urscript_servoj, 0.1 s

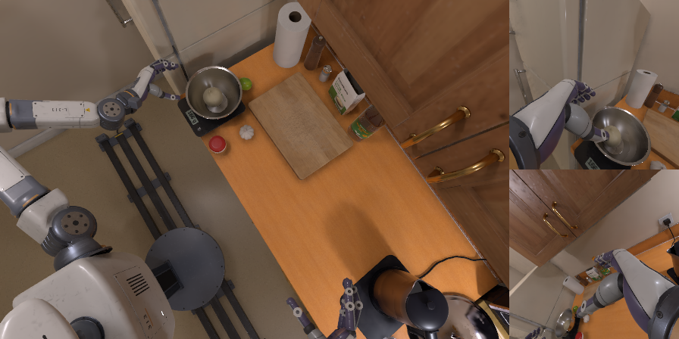R joints 49 63 -11 130 -104 55 -78, 485 -176 1402, 26 94 -21, 96 -26 4, 96, tips 15 -12 123, 21 106 124, 4 106 125, -13 107 122, -28 104 102. L joints 42 112 -65 129 1 -40 158, 475 508 1147, 74 -20 -64, -45 -85 -26, 80, tips 15 1 125, 21 -94 126, 4 -94 126, -12 -95 121, -27 -93 108. Torso joints 792. Camera 438 15 2018, 11 14 -98, 85 -53 2
servoj([0.8592, 1.1060, -0.1833, 2.2753, -1.8115, 0.9656, -1.3628]) # right
rq_move(0) # right
set_thumb([0.015, -0.012, 0.123]) # right
set_index([0.021, 0.106, 0.124]) # right
set_middle([0.004, 0.106, 0.125]) # right
set_ring([-0.013, 0.107, 0.122]) # right
set_little([-0.028, 0.104, 0.102]) # right
servoj([0.7258, 1.9558, -1.1426, 2.2507, 0.0147, -0.6948, 2.7513]) # left
rq_move(42) # left
set_thumb([0.015, 0.001, 0.125]) # left
set_index([0.021, -0.094, 0.126]) # left
set_middle([0.004, -0.094, 0.126]) # left
set_ring([-0.012, -0.095, 0.121]) # left
set_little([-0.027, -0.093, 0.108]) # left
set_torso([0.792])

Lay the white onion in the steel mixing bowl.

halt
